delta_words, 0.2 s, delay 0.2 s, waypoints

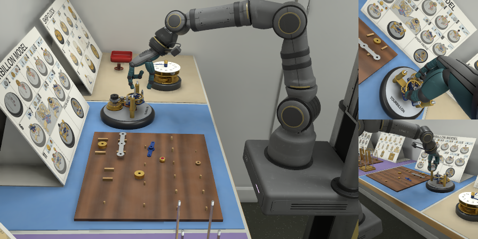R -86 503 1136, 1 100 -8, -100 0 -10, 23, tips 13 14 105, 13 64 106, 6 37 61. Base. Camera 1477, 3 47 88, 100 -6 0

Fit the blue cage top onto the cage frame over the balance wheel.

R right 31 down 6 near 123 ccw 14 open 1t500501500i499499500m500500501 B500500500
